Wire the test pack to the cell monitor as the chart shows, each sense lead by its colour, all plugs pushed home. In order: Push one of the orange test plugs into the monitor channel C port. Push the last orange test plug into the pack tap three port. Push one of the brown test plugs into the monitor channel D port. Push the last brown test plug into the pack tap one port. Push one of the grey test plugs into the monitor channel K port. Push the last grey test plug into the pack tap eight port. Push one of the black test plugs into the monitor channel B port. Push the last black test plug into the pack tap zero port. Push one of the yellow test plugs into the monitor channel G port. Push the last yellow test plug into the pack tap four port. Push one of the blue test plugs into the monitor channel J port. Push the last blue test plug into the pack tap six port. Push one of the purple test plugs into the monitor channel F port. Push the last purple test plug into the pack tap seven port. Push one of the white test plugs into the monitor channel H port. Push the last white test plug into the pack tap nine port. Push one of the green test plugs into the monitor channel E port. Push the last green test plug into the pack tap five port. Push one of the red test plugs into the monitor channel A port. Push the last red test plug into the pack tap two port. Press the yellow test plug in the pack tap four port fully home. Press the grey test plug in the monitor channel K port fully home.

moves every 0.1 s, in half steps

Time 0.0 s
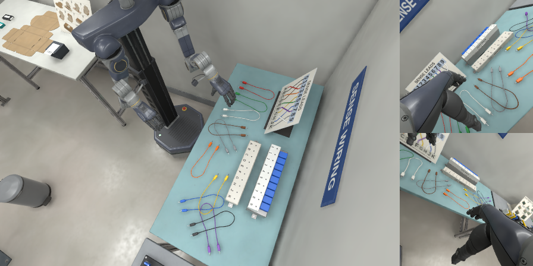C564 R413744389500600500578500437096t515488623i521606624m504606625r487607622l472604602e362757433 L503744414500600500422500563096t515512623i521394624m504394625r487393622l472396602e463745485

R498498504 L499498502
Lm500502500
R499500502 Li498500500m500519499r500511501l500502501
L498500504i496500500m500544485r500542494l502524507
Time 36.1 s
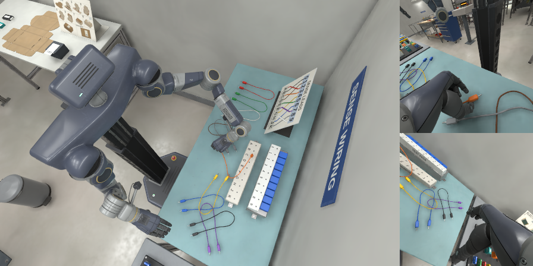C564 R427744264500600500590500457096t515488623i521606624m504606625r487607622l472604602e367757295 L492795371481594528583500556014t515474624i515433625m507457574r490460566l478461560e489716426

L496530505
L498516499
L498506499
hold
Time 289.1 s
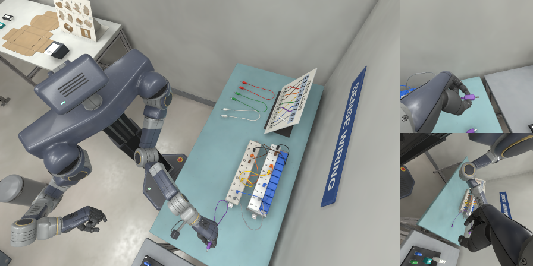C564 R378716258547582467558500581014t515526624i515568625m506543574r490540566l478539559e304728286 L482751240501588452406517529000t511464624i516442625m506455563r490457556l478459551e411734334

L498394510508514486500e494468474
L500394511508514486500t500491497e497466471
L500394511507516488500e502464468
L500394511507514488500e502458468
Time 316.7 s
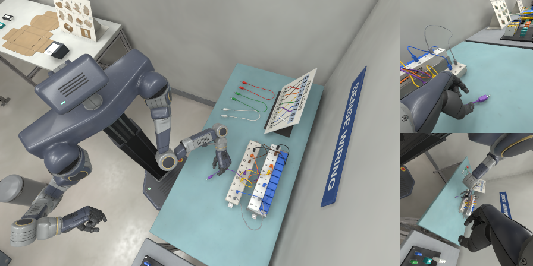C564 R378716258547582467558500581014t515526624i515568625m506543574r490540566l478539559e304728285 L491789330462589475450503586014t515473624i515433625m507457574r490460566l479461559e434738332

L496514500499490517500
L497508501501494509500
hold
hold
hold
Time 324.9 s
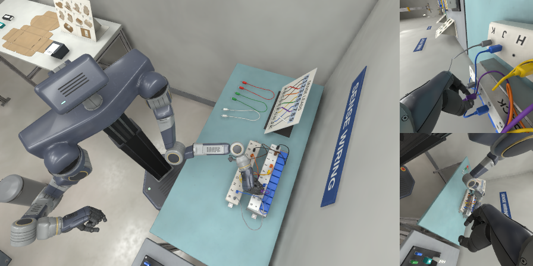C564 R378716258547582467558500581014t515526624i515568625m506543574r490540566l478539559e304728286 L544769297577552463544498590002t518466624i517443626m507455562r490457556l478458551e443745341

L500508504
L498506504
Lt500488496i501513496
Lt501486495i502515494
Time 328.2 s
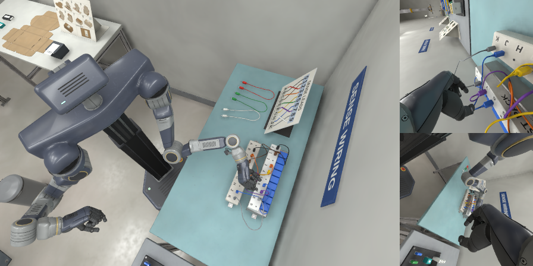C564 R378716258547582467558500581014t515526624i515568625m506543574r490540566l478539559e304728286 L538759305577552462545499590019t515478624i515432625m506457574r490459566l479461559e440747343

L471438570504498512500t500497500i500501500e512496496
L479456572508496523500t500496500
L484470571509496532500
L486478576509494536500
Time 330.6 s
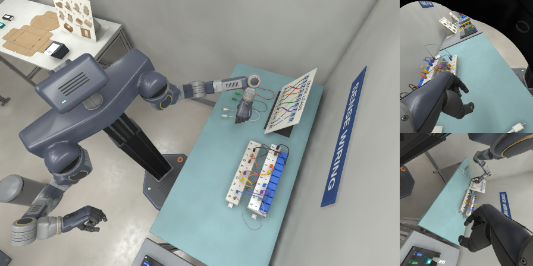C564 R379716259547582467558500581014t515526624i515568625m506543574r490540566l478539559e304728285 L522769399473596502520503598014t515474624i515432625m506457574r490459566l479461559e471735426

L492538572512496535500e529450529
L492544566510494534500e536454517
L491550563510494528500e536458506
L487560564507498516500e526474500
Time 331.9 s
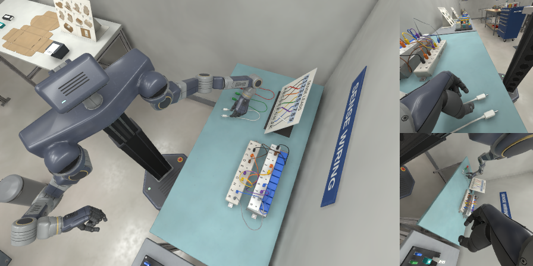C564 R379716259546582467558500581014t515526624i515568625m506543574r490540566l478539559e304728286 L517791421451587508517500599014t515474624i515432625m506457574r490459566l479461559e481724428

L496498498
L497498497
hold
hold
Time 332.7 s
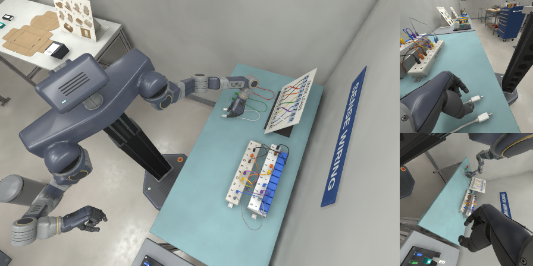C564 R379716259546582467558500581014t515526624i515568625m506543574r490540566l478539559e304728285 L512793421451587508517500599014t515474624i515432625m506457574r490459566l479461559e475727431

L474528505502498501500
L486536503
L494530500500500500500
L498520499
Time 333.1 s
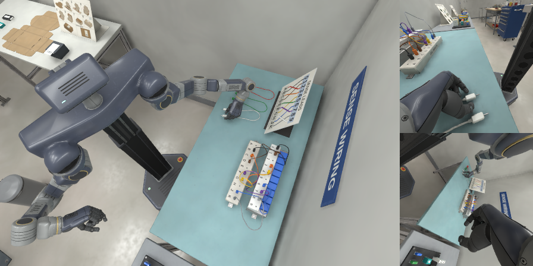C564 R379716259546582467558500581014t515526624i515568625m506543574r490540566l478539559e304728286 L509799421450586508516500599014t515473624i515432625m506457574r490459566l479461559e473730430

hold
hold
Lt499495500i500505500
hold
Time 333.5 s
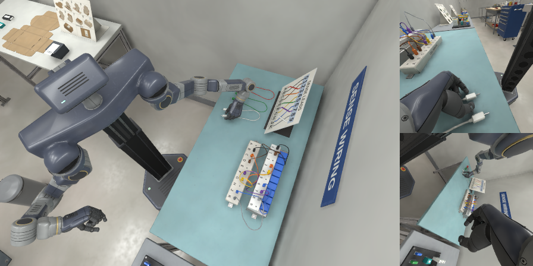C564 R378716258547582467558500581014t515526624i515568625m506543574r490540566l478539559e304728286 L509799421451587508516500599012t516472625i515434626m506457574r490459566l479461559e474730429

Lt499495500i500505500
Lt499495500i500506500
Lt499495500
Lt499494500i501507500
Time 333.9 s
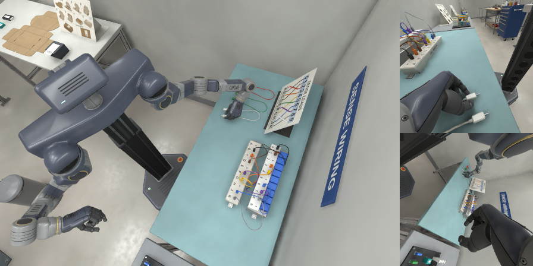C564 R378716258547582467558500581014t515526624i515568625m506543574r490540566l478539559e304728286 L509799421451587508516500599004t516467625i515439626m506457574r490459566l479461559e474730429

Lt499494500i501507500
Lt498498499i500503499
Lt499490496i501510496m500500499r500500499l500500499
Lt500481492i503518492m500500497r500500497l501500497
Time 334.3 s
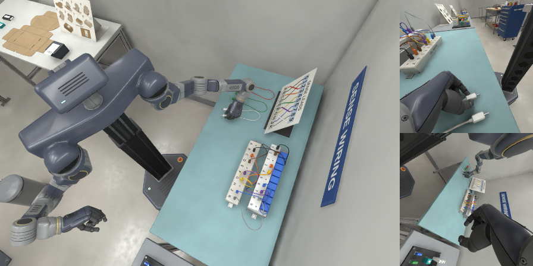C564 R378716258547582467558500581014t515526624i515568625m506543574r490540566l478539559e304728286 L509799421451587508516500599001t516465625i516442626m506457574r490459565l478461559e474730429

Lt501475490i504523490
Lm500500497r500500497l501499497
Lt501477491m500500497r500500497
Lm500500497r500500497l500500498
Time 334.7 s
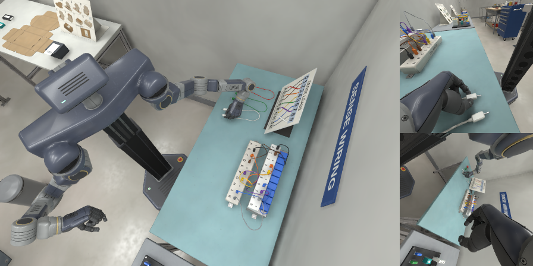C564 R379716259547582467558500581014t515526624i515568625m506543574r490540566l478539559e304728286 L509799422451587508516500599000t517464624i519442626m506456570r490459562l479460555e474730429

Lm500500497r500500497l500500498
hold
Lt502478491m500500497r500499497l500499498
L498500499504500502500
L499498497512500503500t503478491m500500497l500499498
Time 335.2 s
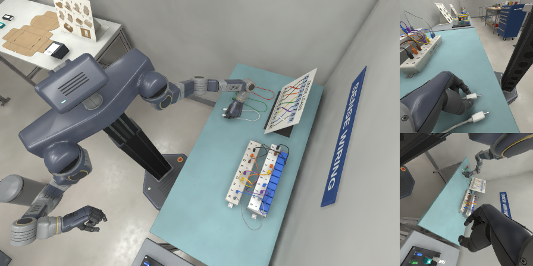C564 R379716259547582467558500581014t515526624i515568625m506543574r490540566l478539559e304728286 L509799422450586510516498599000t517464624i520442626m506456565r490459558l479459552e474730429

L498492495523500503500t503481493i500520492m500499498r499499498
L499486493531500504500t502488496i498513495m500499498l500499499
L500484489535498504500t503490497i498511496r500499499e489496511
L499484487539498501500m500499499r500499499
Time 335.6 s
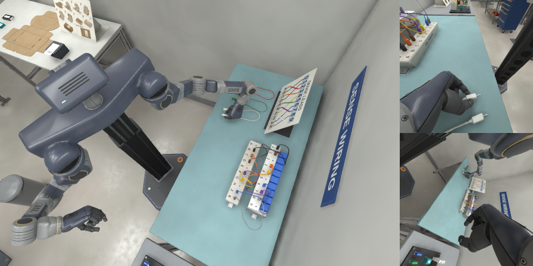C564 R379716259546582467558500581014t515526624i515568625m506543574r490540566l478539559e304728285 L509797420448581527516478596001t517464624i516442626m506455563r490458556l478458551e471730431

L500484485538498498500i501510496
L501486483536498497500t501488496i501511496
L499486482536498497500t500489497i501510497
L499486480536498495500
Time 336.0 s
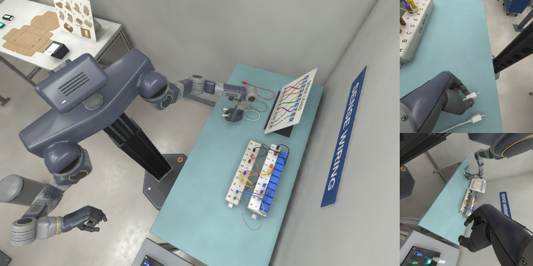C564 R379716259546582467558500581014t515526624i515568625m506543574r490540566l478539559e304728285 L509794418449571548514451586001t518464624i516441626m506455562r490457556l478458551e470730431

L498486478538498492500t500490497i502511496
L499486476537500489500
L500488474535500488500
L499488471534500486500
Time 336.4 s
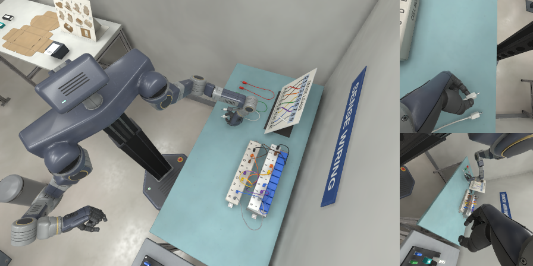C564 R379716259546582467558500581014t515526624i515568625m506543574r490540566l478539559e304728285 L510791414453560564509431572001t518464625i516442626m506455562r490457556l478458551e471731430

L499486471533500483500
L500486470534502481500t500489496i502512496e517496490
L498488467532502481500t500486495i502514495
L499488465531502478500t500489496i502512496
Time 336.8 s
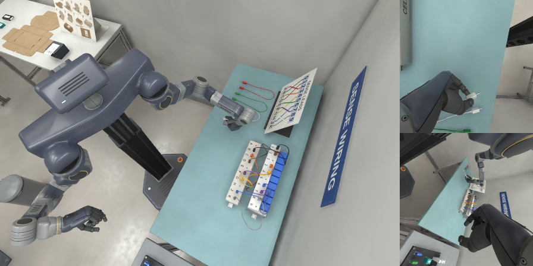C564 R379716258546582467558500581014t515526624i515568625m506543574r490540566l478539559e304728285 L510787407462546580497413549001t518464624i516442625m506455562r490457556l478458551e474731428

L500488463529504477500
L500488463528504475500t500487496i502514495
L499488461524504473500t500484495i502517494
L497488460522506472500t500486496i502514495
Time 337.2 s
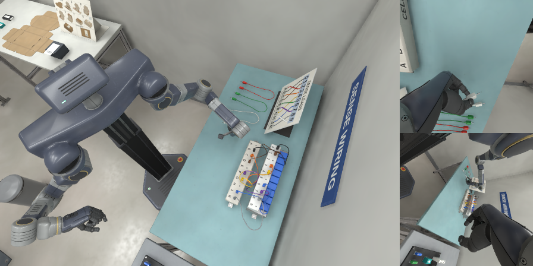C564 R379716258546582467558500581014t515526624i515568625m506543574r490540566l478539559e304728286 L511784398472535589481407531001t517464624i516442625m506455562r490457556l478458551e478731423

L500488459523508470500t501484495i503516494
L500488457521510470500t501482493i503519492
L499488456517510468500t501484494i503517493
L499490456516512467500t500487495i502514495e533490466
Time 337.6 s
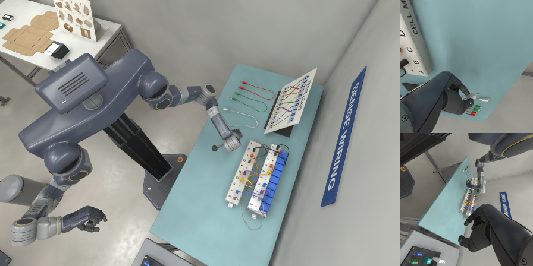C564 R379716258546582467558500581014t515526624i515568625m506543574r490540566l478539559e304728286 L511781389485526595461410519001t517464624i516442625m506455562r490457556l478458551e483733416

L499490454514514467500t500484494i503516494e550470462
L500488452511514468500t500482494i503518493e559458455
L498490452508514469500t500489497i502512496e559454446
L498490452507516468500e554456438
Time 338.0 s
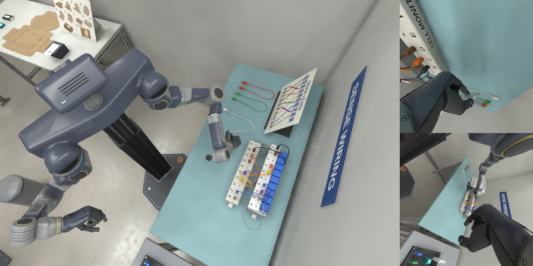C564 R379716258546582467558500581014t515526624i515568625m506543574r490540566l478539559e304728286 L512779378502519598441421517001t517464625i516442625m506455562r490457556l478458551e494725406

L501490451503518467500t500490497i502511497e545458432
L501490451500520468500e539462427
L498492452500520470500i502511496e531464424
L498492452497522471500e522470425
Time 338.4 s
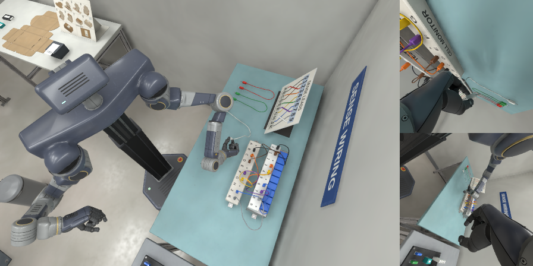C564 R379716258546582467558500581014t515526624i515568625m506543574r490540566l478539559e304728286 L512777367521515597427437526002t517465625i516442626m506455562r490457556l478458551e503716390

L499490450496524472500e514474428
L499492450494524474500e507480429
L500494452492526473500e502482436
L499494454491528475500e498488443
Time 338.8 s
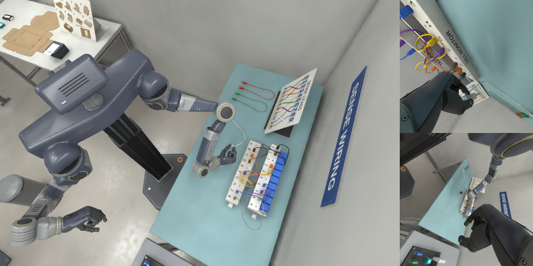C564 R378716258547582467558500581014t515526624i515568625m506543574r490540566l478539559e304728286 L513775356541513590422454543002t517465625i516442626m506455562r490457556l478458551e505711375

L499494454489528478500e496492453
L499494454489530480500
L499496454488530482500
L499496456486532486500
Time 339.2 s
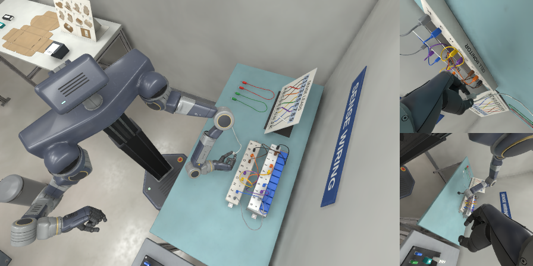C564 R378716258547582467558500581014t515526624i515568625m506543574r490540566l478539559e304728286 L514774344562513577428471563002t517465625i516442626m506455562r490457556l478458551e503710366

L500496459486532488500
L501496460485532489500
L501498461484534491500
L500500463483534493500
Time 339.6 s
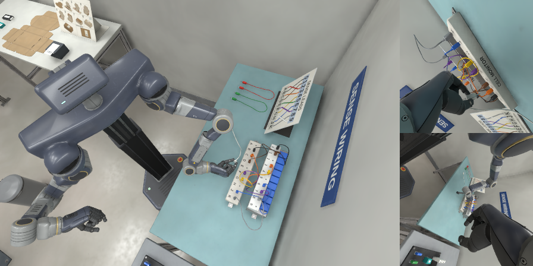C564 R378716258547582467558500581014t515526624i515568625m506543574r490540566l478539559e304728286 L515774334580515558444484582002t517465625i516442626m506455562r490457556l478458551e503708362

L502500464484534496500e503496508
L503500467486534498500e506504528
L501500477489526500500t501488496i502512496e507506531
L501500492494514500500t501486495i502514495
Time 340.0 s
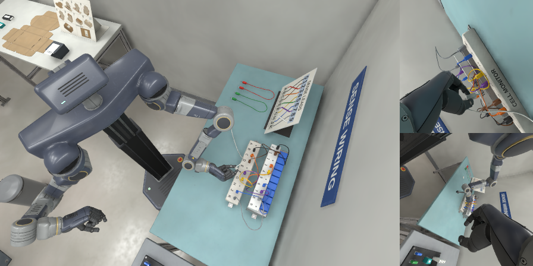C564 R378716258547582467558500581014t515526624i515568625m506543574r490540566l478539559e304728286 L515774326591518536464494593002t517465625i516442626m506455562r490457556l478458551e504708366

Lt501488496i501512496
Lt501490497i501511497
hold
Li502511496
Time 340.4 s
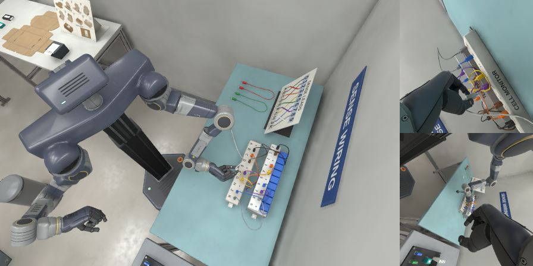C564 R378716258547582467558500581014t515526624i515568625m506543574r490540566l478539559e304728286 L515774325592518534466495594001t517464624i516441626m506455562r490457556l478458551e504708366

Lt500490497
hold
L501498503
hold
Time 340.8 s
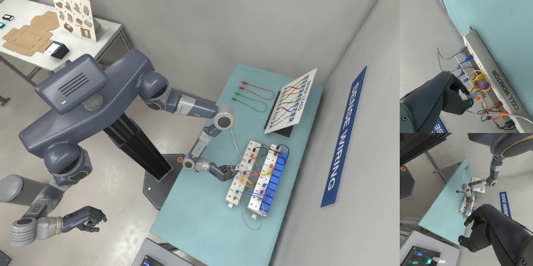C564 R378716258547582467558500581014t515526624i515568625m506543574r490540566l478539559e304728286 L516774325592518534466495594002t517465625i516442626m506455562r490457556l478458551e504708366

hold
hold
L500502489495514502500e504502523
L501502477488530504500e508502544
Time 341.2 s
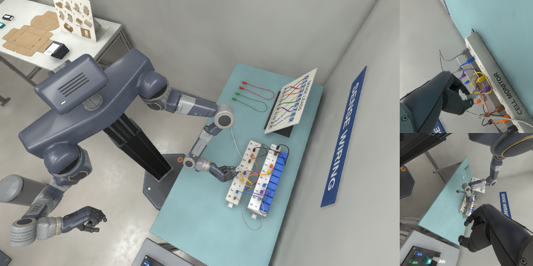C564 R378716258547582467558500581014t515526624i515568625m506543574r490540566l478539559e304728286 L516774323594520527473498596002t517465625i516442626m506455562r490457556l478458551e505708368

L504504476487534505500t500488496i502512496e509500558
L505504476486536507500t500486495i502514495e506502574
L505504476487536510500t500484494i502517494e503500581
L505506478491536511500t500482493i503519492e500496578
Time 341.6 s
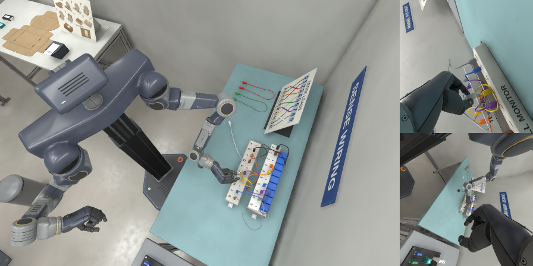C564 R378716258547582467558500581014t515526624i515568625m506543574r490540566l478539559e304728286 L517776316596527500499506600001t517464624i516442626m506455562r490457556l478458551e506709383

L506506481490536513500t501480492i504521491e498490573
L507508483492536514500t501478491i504523490e498484564
L508510486495536517500e498476558
L506510490497534518500e494480556
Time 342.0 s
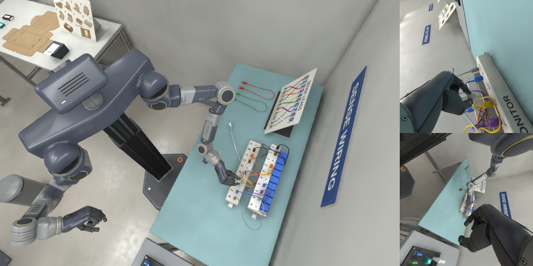C564 R378716258547582467558500581014t515526624i515568625m506543574r490540566l478539559e304728286 L518778311589537474524512596000t515463624i520442626m506455562r490457556l478458551e506706397

L507512492497534518500t503479491i501523489e491484555
L508514497499532519500e489488547
L506512500501526518500t506479492i502523490e493488532
L506508502502518512500t505481493i504519492e498490516
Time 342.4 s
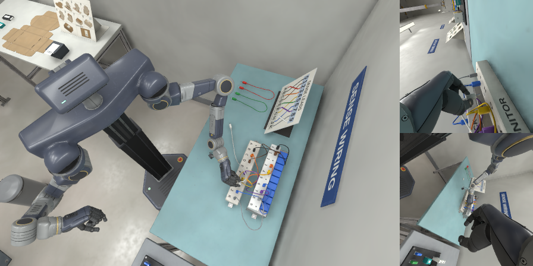C564 R379716259547582467558500581014t515526624i515568625m506543574r490540566l478539559e304728286 L519781309576548456542516590001t517464624i516442625m506455562r490457556l478458551e504703407

L502504501501508507500t503483494i503516494e500494506
Lt501490497i500510496
Li499511496
L499498502
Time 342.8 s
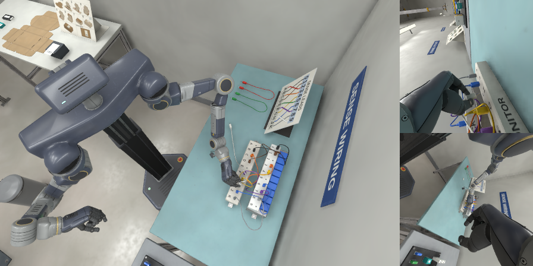C564 R379716258547582467558500581014t515526624i515568625m506543574r490540566l478539559e304728286 L519782309574550455543516589002t517465624i516442625m506455562r490457556l478458551e504702408

Li501510497
L499498502501500498500
L498500499509500493500e495508507
L497500497519500486500e494510510
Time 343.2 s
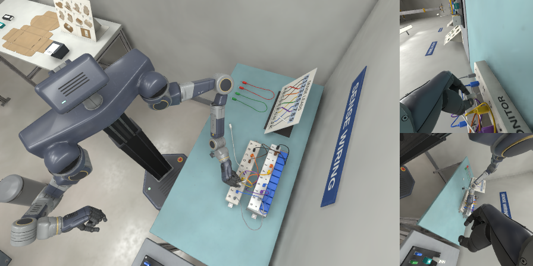C564 R379716258547582467558500581014t515526624i515568625m506543574r490540566l478539559e304728286 L519782309576549458543510590002t517465624i516441626m506455562r490457556l478458551e504703409

L497500497523500486500e497508501
L495500496521500487500e504500491
L497498497513500490500e504498491
hold
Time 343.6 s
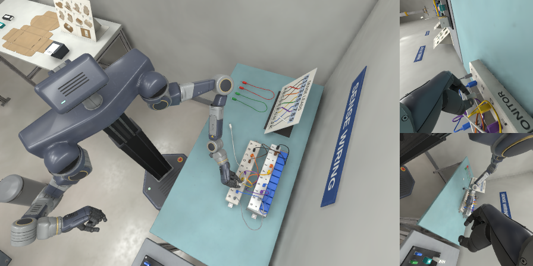C564 R379716258547582467558500581014t515526624i515568625m506543574r490540566l478539559e304728286 L519782308580547464544495590002t518465624i516441626m506455562r490457556l478458551e504704408

L499500502
hold
L498500504500500500500
L498502504503500499500e499502502
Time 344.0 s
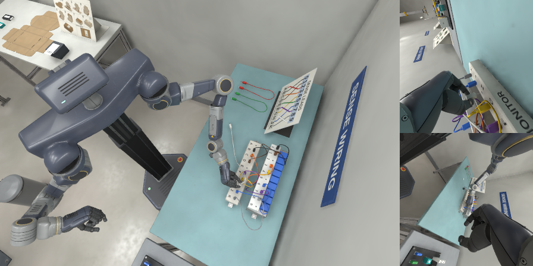C564 R379716258547582467558500581014t515526624i515568625m506543574r490540566l478539559e304728286 L519782309580547464544495590002t518465624i516441626m506455562r490457556l478458551e504704408

L498504504504500500500e498504506
L498506504t500490497i502512496e494510508
L499508502e491516511
L499508502501500498500e489520511
